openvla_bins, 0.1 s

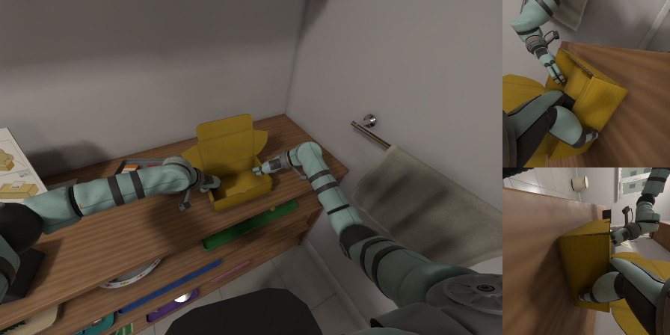R 39 13 718, -35 13 93, -90 23 -37, 11, tips 8 36 105, 17 60 105, 3 61 104. L -146 85 654, -23 46 86, -90 24 -37, 3, tips 11 -25 104, 17 -40 104, 4 -41 104. Base. Head -13 43. Camera 1420, 2 -68 -73

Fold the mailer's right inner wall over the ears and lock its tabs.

128 128 128 128 128 128 0 128 125 129 128 128 128 128 128 128 128 128 128 128 128 128 0 128 128 128 128 128 128 128 128 128 128 128 128 128 128
